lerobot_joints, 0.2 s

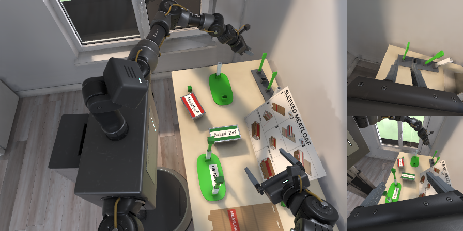R joints 90 37 -64 101 -63 39 -127, 484 -65 465, -24 82 -52, 88 41 23, 110. L joints 84 77 -104 83 -25 -9 -77, 604 648 205, 72 9 -69, 17 -99 4, 32. Torso joints 837. Camera 248 -298 1183, -5 49 -87, 100 0 -6
{"right_j1.pos": 90.0, "right_j2.pos": 36.7, "right_j3.pos": -63.6, "right_j4.pos": 100.8, "right_j5.pos": -63.3, "right_j6.pos": 39.0, "right_j7.pos": -127.3, "right_grip.pos": 100, "left_j1.pos": 83.7, "left_j2.pos": 77.4, "left_j3.pos": -103.8, "left_j4.pos": 82.8, "left_j5.pos": -24.9, "left_j6.pos": -8.6, "left_j7.pos": -76.8, "left_grip.pos": 29, "t1.pos": 836.8}

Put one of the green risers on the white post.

{"right_j1.pos": 89.9, "right_j2.pos": 36.7, "right_j3.pos": -63.6, "right_j4.pos": 101.0, "right_j5.pos": -63.2, "right_j6.pos": 39.0, "right_j7.pos": -127.3, "right_grip.pos": 100, "left_j1.pos": 81.8, "left_j2.pos": 69.5, "left_j3.pos": -103.9, "left_j4.pos": 71.5, "left_j5.pos": -23.3, "left_j6.pos": -5.3, "left_j7.pos": -76.0, "left_grip.pos": 29, "t1.pos": 837.6}
